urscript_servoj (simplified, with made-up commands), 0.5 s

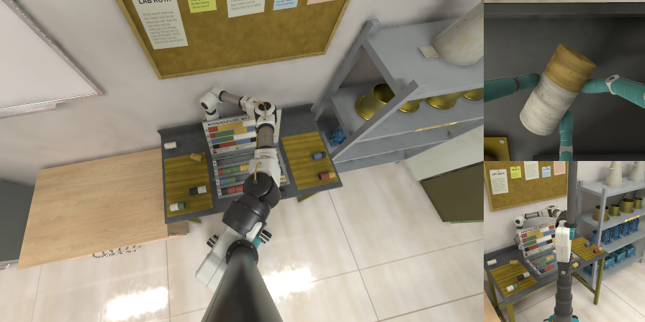R joints 61 65 -77 63 -96 73 -17, 531 -528 79, 0 -1 -100, -97 -25 0, 45, tips 0 -36 199, 21 15 198, -21 15 198. Torso joints 510. Base. Head -57 68. Camera 6 -62 1181, 20 -31 -93, -84 -55 0
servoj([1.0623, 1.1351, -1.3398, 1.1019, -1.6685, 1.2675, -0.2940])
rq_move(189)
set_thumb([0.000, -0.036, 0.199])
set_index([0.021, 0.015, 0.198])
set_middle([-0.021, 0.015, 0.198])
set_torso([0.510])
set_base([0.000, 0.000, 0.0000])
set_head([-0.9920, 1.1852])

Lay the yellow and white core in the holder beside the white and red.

servoj([1.2075, 0.9264, -1.3688, 1.0805, -1.7625, 1.4509, -0.6365])
rq_move(211)
set_thumb([0.000, -0.014, 0.195])
set_index([0.016, -0.002, 0.195])
set_middle([-0.017, -0.002, 0.195])
set_base([0.000, 0.000, -0.0003])
